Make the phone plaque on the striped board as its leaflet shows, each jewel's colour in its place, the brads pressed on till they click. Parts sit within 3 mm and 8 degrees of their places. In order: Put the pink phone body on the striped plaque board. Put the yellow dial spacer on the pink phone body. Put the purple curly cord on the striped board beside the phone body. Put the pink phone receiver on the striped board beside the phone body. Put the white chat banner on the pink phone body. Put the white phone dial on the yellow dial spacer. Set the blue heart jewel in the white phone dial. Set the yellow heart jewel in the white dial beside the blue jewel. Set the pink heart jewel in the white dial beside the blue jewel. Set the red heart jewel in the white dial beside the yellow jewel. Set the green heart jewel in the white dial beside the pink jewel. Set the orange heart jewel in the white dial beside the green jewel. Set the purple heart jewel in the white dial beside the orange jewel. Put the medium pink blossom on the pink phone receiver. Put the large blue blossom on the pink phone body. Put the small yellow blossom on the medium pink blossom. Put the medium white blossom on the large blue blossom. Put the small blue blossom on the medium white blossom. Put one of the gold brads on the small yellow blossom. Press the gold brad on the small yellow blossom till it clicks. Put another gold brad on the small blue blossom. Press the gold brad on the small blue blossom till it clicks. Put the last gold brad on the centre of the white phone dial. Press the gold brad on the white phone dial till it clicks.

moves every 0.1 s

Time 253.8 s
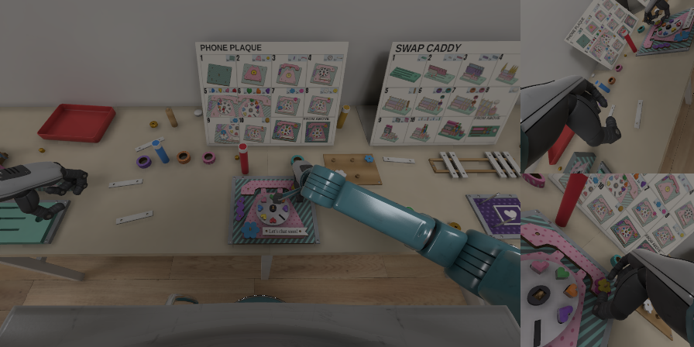C557 R526647331500600500499500600018t517524606i517569608m506544573e590596268 L403608301500600501451501413013t517473606i518433608m506456574e366531220 E500557

R503486501t499496500i499505500
R506479503m500500501
R516477506
R530479511i500501500e525484503
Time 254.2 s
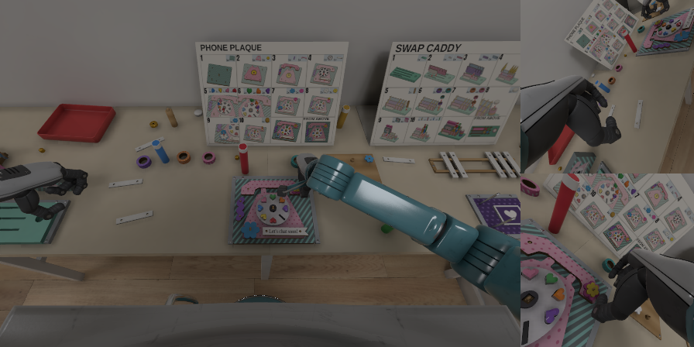C557 R530639333500600500499500600024t517520606i516574608m506544574e593593270 L403608301500600501451501413013t517473606i518433608m506456574e366531220 E500557

R544484515e533479499
R551489517e534478494
R550494517e530480492
R545500516500499500500 L500501500
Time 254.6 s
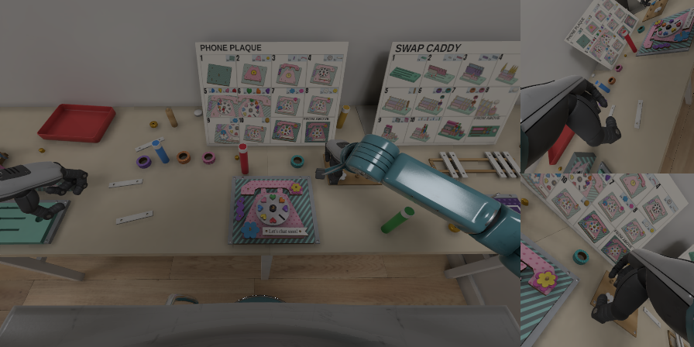C557 R549634340500600500499500600024t516520606i516574608m506544574e606584268 L403608301500600501451501413013t517473606i518433608m506456574e366531220 E500557

R535507513
R523513508
R512512504
R505506501
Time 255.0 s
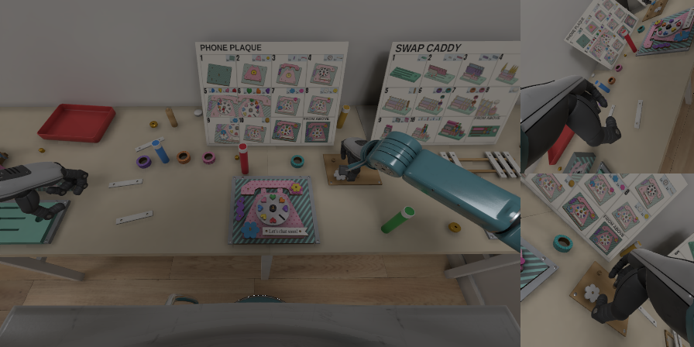C557 R560638344500600500498500600024t516520606i516574608m506544574e611582266 L403608301500600501451501413013t517473606i518433608m506456574e366531220 E500557

hold
hold
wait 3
R499500500
hold
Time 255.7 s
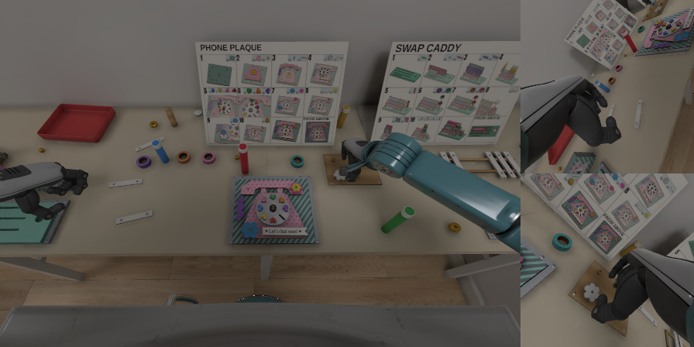C557 R560638344500600500498500600024t516520606i516574608m506544574e611582266 L403608301500600501451501413013t517473606i518433608m506456574e366531220 E500557

hold
hold
R500508500
R500515500
